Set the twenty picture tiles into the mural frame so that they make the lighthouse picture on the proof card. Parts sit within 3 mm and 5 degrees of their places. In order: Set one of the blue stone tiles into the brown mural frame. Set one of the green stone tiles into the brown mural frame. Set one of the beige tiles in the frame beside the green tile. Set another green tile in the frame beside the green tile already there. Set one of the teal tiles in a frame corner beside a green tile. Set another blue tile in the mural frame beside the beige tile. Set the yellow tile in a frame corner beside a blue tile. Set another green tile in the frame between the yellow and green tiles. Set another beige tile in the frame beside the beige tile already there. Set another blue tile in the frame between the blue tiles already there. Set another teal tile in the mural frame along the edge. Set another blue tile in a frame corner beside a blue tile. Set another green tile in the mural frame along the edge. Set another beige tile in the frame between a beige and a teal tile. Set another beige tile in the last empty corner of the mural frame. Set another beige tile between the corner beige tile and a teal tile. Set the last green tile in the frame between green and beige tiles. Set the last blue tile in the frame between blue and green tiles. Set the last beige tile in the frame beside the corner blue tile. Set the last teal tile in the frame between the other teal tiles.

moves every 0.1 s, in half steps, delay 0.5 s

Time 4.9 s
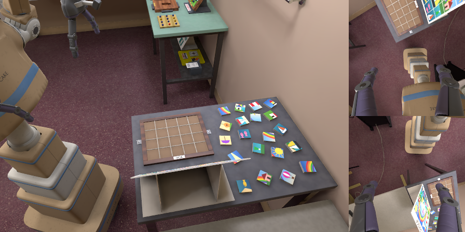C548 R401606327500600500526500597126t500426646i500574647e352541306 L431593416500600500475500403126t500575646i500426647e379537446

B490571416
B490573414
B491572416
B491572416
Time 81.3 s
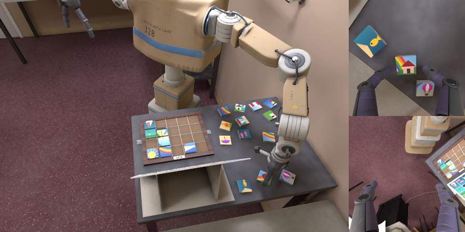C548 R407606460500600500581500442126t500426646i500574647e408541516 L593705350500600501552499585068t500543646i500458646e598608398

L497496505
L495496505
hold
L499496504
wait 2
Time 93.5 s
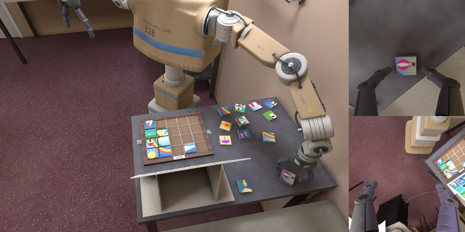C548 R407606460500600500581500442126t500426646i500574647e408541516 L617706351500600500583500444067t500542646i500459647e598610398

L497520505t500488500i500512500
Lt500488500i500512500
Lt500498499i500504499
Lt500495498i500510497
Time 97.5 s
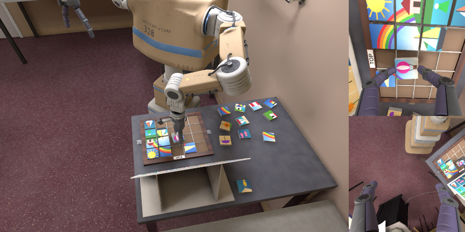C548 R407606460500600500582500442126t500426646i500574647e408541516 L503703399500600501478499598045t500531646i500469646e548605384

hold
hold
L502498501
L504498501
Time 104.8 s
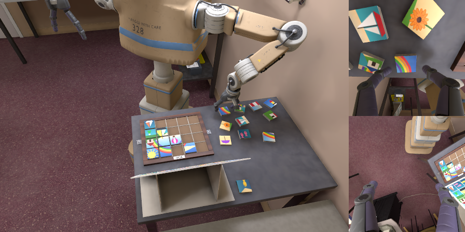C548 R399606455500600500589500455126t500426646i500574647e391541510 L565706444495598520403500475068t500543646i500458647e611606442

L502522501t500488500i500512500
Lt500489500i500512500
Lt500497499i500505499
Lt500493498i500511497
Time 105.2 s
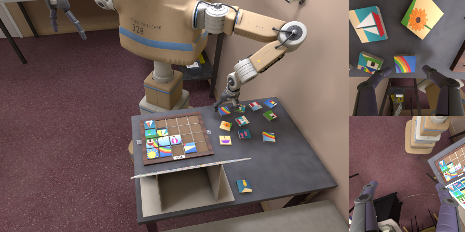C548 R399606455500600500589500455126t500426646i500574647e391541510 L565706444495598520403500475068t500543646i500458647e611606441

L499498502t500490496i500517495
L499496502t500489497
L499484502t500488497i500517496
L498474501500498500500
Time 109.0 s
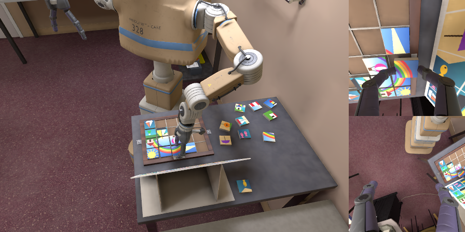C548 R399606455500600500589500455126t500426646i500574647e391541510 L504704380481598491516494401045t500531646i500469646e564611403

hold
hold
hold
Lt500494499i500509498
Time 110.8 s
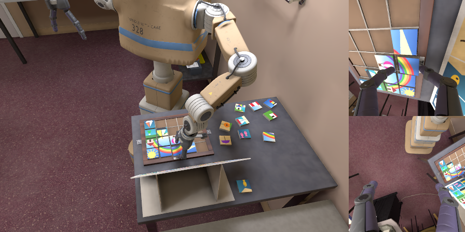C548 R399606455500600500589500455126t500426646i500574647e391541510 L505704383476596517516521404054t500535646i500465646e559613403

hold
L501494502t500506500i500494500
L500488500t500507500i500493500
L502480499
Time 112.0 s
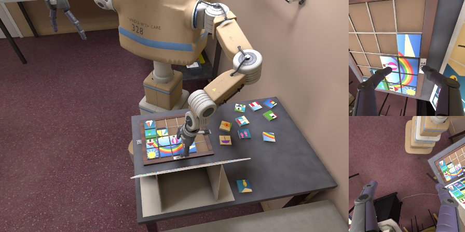C548 R399606455500600500590500455126t500426646i500574647e391541510 L508701385477596516520520404067t500542646i500459646e564611404

L618496484497452488500
L617496472495448489500
L608496456492440488500
L597498436491434488500
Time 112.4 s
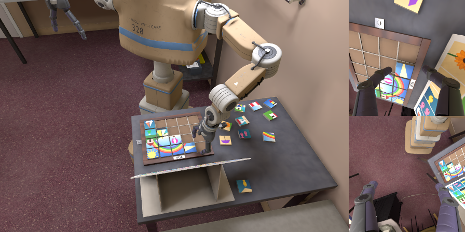C548 R399606455500600500589500455126t500426646i500574647e391541510 L530700386480597510540518410067t500542646i500459646e582609410

L572500414487430491500e483496482
L546500396485430492500e457502464
L516504392486436494500
L493512398486446495500
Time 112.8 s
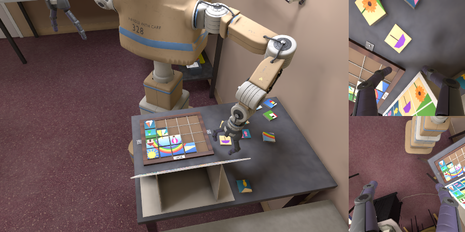C548 R399606455500600500589500455126t500426646i500574647e391541510 L556700382486599502569511429067t500542646i500459646e595608420

L481516416487460497500
L476516436489470499500
L480514458492480500500
L485508477496490499500
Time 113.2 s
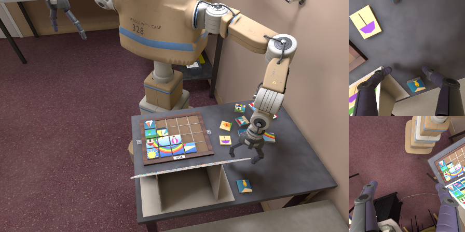C548 R399606455500600500589500455126t500426646i500574647e391541510 L573700364494599489595502470067t500542646i500459646e593608418

L492502492
L496498499
L499496502498500501500
hold
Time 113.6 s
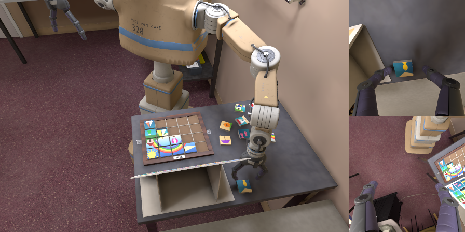C548 R399606454500600500590500455126t500426646i500574647e391541510 L571704346500598481600500502067t500542646i500459646e577613409

hold
hold
hold
L498496507
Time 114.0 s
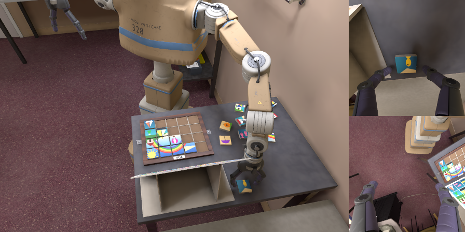C548 R399606455500600500590500455126t500426646i500574647e391541510 L570706342501598480600500507067t500542646i500459646e572615407

hold
hold
hold
L499512504t500494500i500506500
L497526505t500488500i500512500
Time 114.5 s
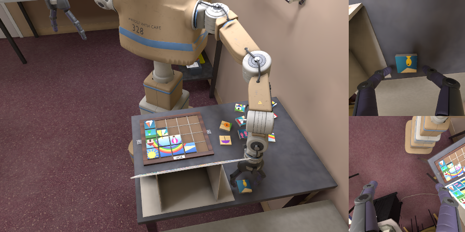C548 R399606455500600500589500455126t500426646i500574647e391541510 L570706342501598479600500507067t500542646i500459646e572615407

L499520504t500488500i500512500
Lt500488500i500512500
L499496504t500499500i500501500
Lt500496499i500508499
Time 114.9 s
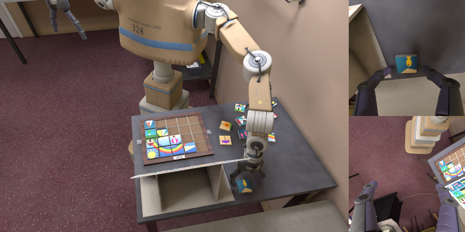C548 R399606455500600500589500455126t500426646i500574647e391541510 L570706342501598479600500507067t500542646i500459646e573615407

Lt500493497i500514496
L499494504t500489497i500517496
L499484504
L500472506499502498500t500488498i500517496
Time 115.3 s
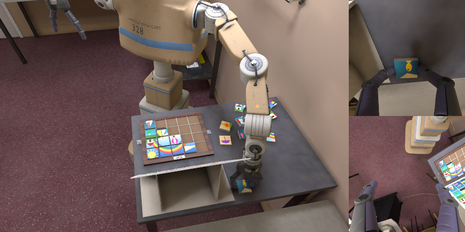C548 R399606455500600500589500455126t500426646i500574647e391541510 L569710342501598479600500507047t500531647i500467647e570617407

L509464518499512498500
L522460533500528500500
L536462554500550500500
L544468571500568500500
L550478584500582500500
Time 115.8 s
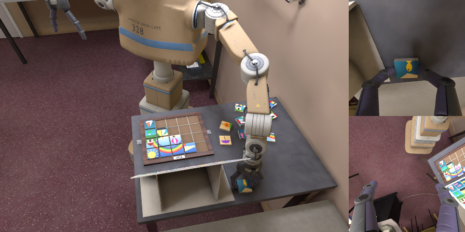C548 R399606454500600500590500455126t500426646i500574647e391541510 L569709342501598479600500507046t500531646i500469646e571617407

L547486589500592500500
L536494587502596499500
L527496584502596499500
L515496579500596500500
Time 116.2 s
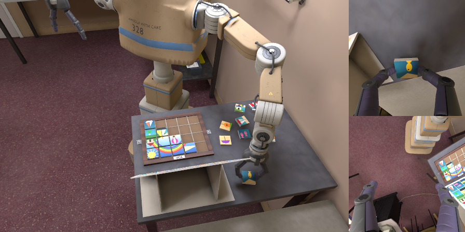C548 R399606455500600500590500455126t500426646i500574647e391541510 L575702350497598479598499481045t500531646i500469646e584611412

L509496576500596500500
L498496575500596500500
L489496572500594500500
L478496570500596500500
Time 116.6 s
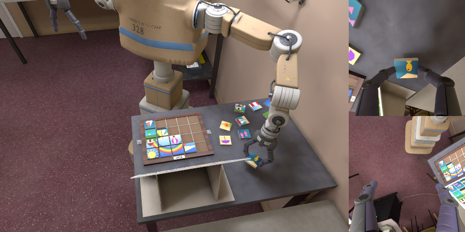C548 R399606455500600500589500455126t500426646i500574647e391541510 L583700368485598486565499424045t500531646i500469646e600607426

L469496567500594500500
L459496563501596502500
L450496559501596502500
L437498559500596500500
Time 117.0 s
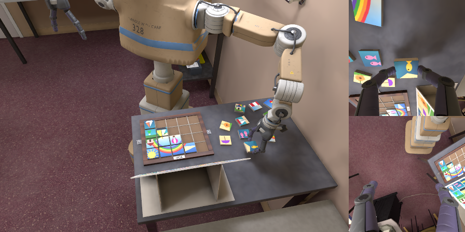C548 R399606455500600500589500455126t500426646i500574647e391541510 L584700384479598498501498400045t500531646i500469646e606606433

L428496555500594500500
Re503502495 L419496551501594502500e461500450
L410496550501594502500
L401494546501594502500
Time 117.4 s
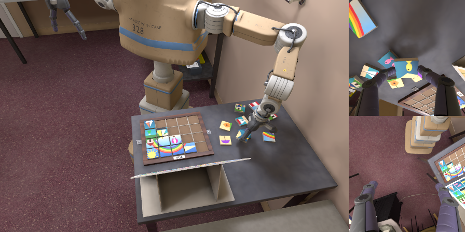C548 R399606455500600500589500455126t500426646i500574647e391541510 L577700398483598511437498423045t500531646i500469646e607605434

L389496547502596501500
L381498543502592501500e374496410
L372498541501592502500e346490416
L369496536501590502500e321482431
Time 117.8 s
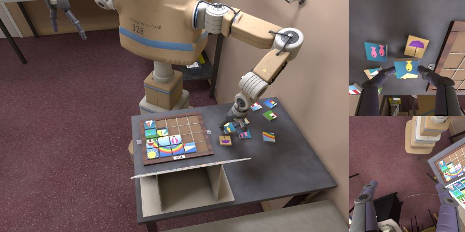C548 R399606455500600500589500455126t500426646i500574647e391541510 L562700409494598519402497481045t500531646i500469646e602606428

L368498534501584502500e316488455
L373502529501578502500e322496480
L383506526501568502500e337492501
L402510521501556502500e367496514
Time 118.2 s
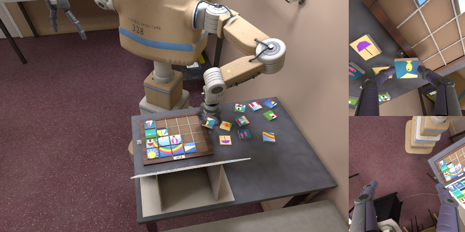C548 R399606455500600500589500455126t500426646i500574647e391541510 L538700418508598520413497549045t500531646i500469646e582606411

L425512514501542502500e403504518
L453508509501526502500e446504515
L471504506501516502500
hold
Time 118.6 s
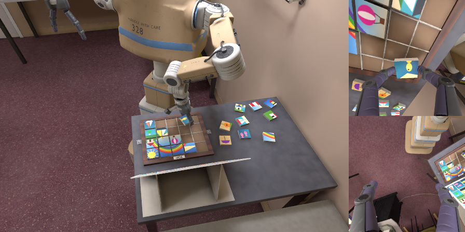C548 R399606455500600500590500455126t500426646i500574647e391541510 L512701423517598512456497590045t500531646i500469646e546604400

L498498501
hold
hold
hold
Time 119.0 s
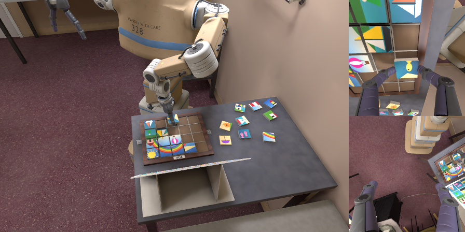C548 R399606455500600500590500455126t500426646i500574647e391541510 L498703425520598508482496598045t500531646i500469646e524603404

hold
L502498501
L504498499
hold
hold
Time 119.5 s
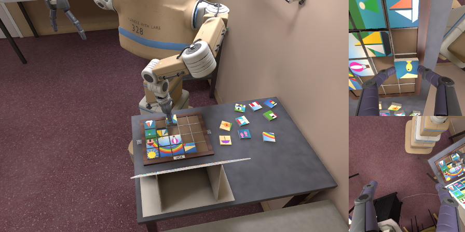C548 R399606455500600500589500455126t500426646i500574647e391541510 L497704425520598507483496599045t500531646i500469646e522604404

hold
L501506502
L499514502
L501514502
L501510502
L501506502
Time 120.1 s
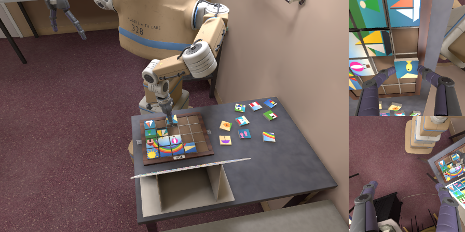C548 R399606455500600500589500455126t500426646i500574647e391541510 L497704425520598507483496599045t500531646i500469646e523604404

L501502502
hold
hold
hold
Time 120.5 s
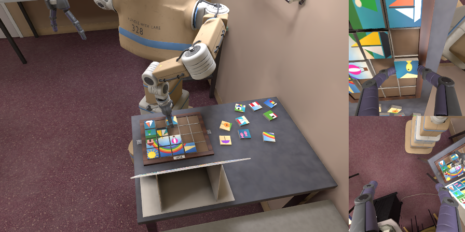C548 R399606455500600500589500455126t500426646i500574647e391541510 L497706425520598507483496599045t500531646i500469646e522606404

L501500502t500494499i500509499
Lt500499500i500501500
L501492502t500502500i500498500
L501482502t500505500i500496500
L502470501t500511500i500490500
L502464501t500511500
L502464501t500507500i500494500
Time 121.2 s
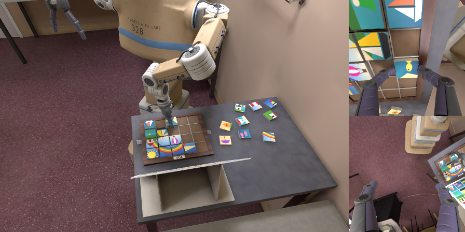C548 R399606455500600500589500455126t500426646i500574647e391541510 L497707425520598508483496599046t500531646i500469646e522606404

L501466502
L501476502
L501486502
hold
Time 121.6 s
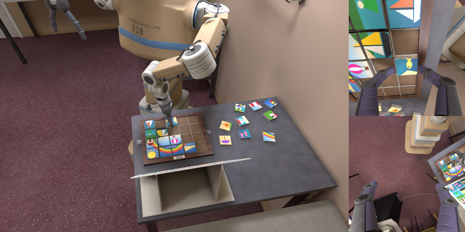C548 R399606455500600500589500455126t500426646i500574647e391541510 L497704425520598507483496599055t500536646i500464647e523604404

hold
hold
B501496504
B503486517
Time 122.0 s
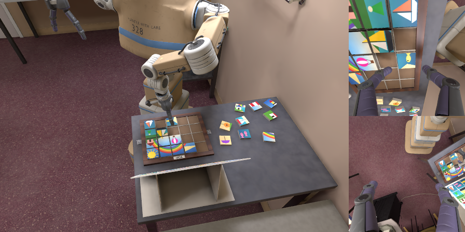C548 R399606455500600500589500455126t500426646i500574647e391541510 L497698425520598507483496599068t500543646i500458647e524600404

B507471535
B511459550
B514450561
B515447565
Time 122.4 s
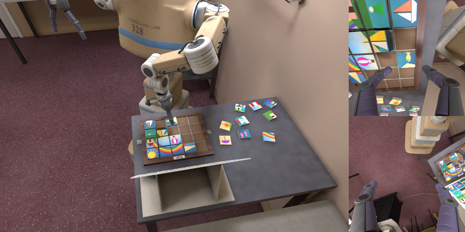C548 R399606455500600500590500455126t500426646i500574647e391541510 L497698425520598507483496598068t500543646i500458647e524600404

B515446565
B513454555
B510464543
B505480524
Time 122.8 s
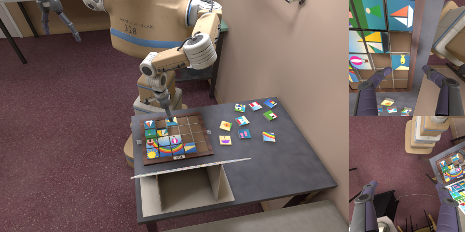C548 R392606448500600500594500466126t500426646i500574647e380541503 L493698430519598510472496596068t500543646i500458647e522600410

hold
hold
hold
hold
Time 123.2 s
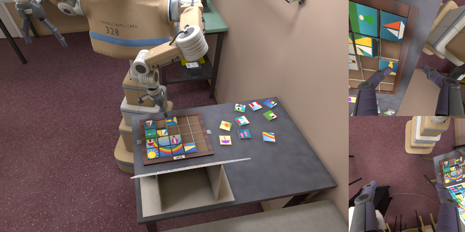C548 R382606436500600500599500483126t500426646i500574647e362541488 L484698435517598513456496590068t500543646i500458647e518600422

hold
hold
hold
hold
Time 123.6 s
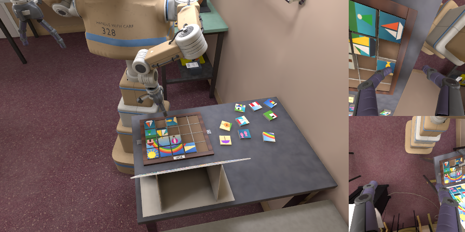C548 R382605434500600500599500486126t500426646i500574647e358541484 L484698436516598513453496588068t500543646i500458647e517600424

L520498505498488499500
L541498507495474497500
L569498510492456494500
L593500514491440490500
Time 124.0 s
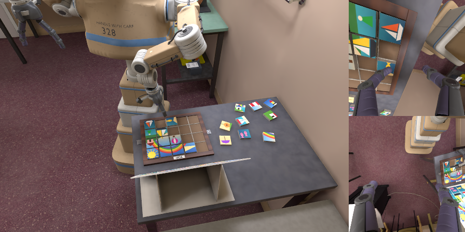C548 R381606434500600500599500485126t500426646i500574647e357541484 L484698436517598513453496588068t500543646i500458647e516600424

L614502516489426489500
L623502518487422489500
L629502518486418487500
L628502519486418487500
